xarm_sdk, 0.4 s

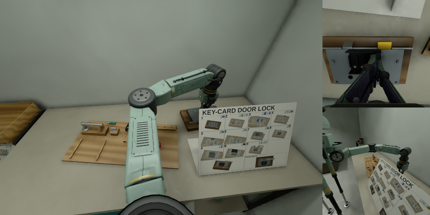R 740 -307 848, 0 0 -100, -9 100 0, 0. Base. Camera 239 -8 1355, 74 -8 -66, -10 -99 0
arm.set_servo_cartesian([740.4, -306.7, 848.4, -179.9, 0.1, -174.9])
arm.set_gripper_position(0)
base.move(0.0, 0.0, 0.0)

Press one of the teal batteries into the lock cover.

arm.set_servo_cartesian([739.1, -302.6, 864.5, -180.1, -0.1, -174.9])
arm.set_gripper_position(2)
base.move(-0.1, 0.2, 0.0)
